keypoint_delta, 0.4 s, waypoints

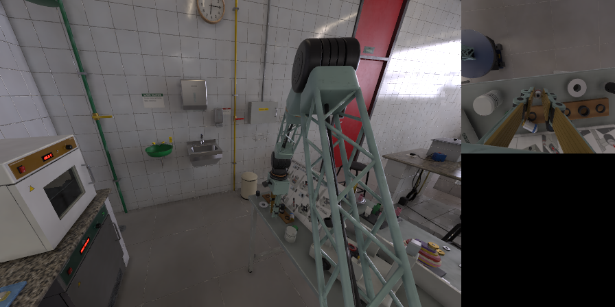R 256 655 722, 0 100 0, -8 0 100, 23. Base. Camera 713, 0 37 93, 100 0 0

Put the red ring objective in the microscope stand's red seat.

R578391422511502522494499501 B500500500
